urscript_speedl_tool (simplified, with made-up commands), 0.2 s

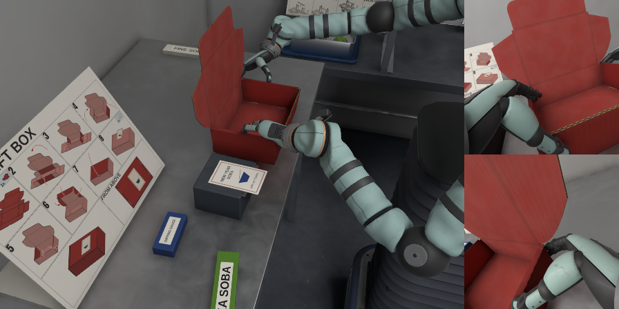R 53 693 1083, 1 40 -92, -94 32 13, 81, tips 16 -8 102, 18 89 104, 3 90 106. L 74 685 835, -11 79 60, 92 31 -23, 81, tips 13 10 103, 18 -88 105, 4 -90 105. Base. Camera 1556, -1 67 75, 100 1 0

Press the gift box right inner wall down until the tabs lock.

right: speedl(in_tool([0.000, 0.000, 0.000, 0.00, 0.00, 0.00]), a=5)
right: rq_move(0)
right: set_thumb([-0.015, 0.003, 0.002])
right: set_index([0.000, 0.000, 0.000])
right: set_middle([0.000, 0.000, 0.000])
left: speedl(in_tool([0.000, 0.000, 0.000, 0.00, 0.00, 0.00]), a=5)
left: rq_move(0)
left: set_thumb([0.000, 0.000, 0.000])
left: set_index([0.000, 0.000, 0.000])
left: set_middle([-0.007, 0.003, -0.001])
set_base([0.000, 0.000, 0.00])
